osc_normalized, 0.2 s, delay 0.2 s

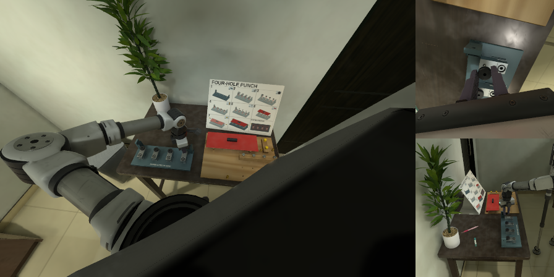R 647 -110 85, 0 0 -100, -99 17 0, 25. Camera 236 -35 703, 53 -28 -80, -47 -88 0

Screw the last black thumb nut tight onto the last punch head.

[-0.001, -0.002, -0.004, 0.000, 0.000, 0.000, 0.73]
